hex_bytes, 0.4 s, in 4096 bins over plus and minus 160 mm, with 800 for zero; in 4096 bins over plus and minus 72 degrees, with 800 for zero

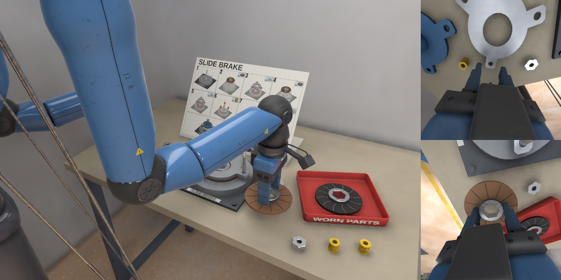R 125 516 586, 0 100 0, 53 0 85, 54. L -251 535 819, 0 100 0, 47 0 -88, 41. Base. Camera 586, -2 52 85, 100 4 0

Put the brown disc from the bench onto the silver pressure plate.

B3A6EF54D80080080088E7FD8047F8800800800908800800800
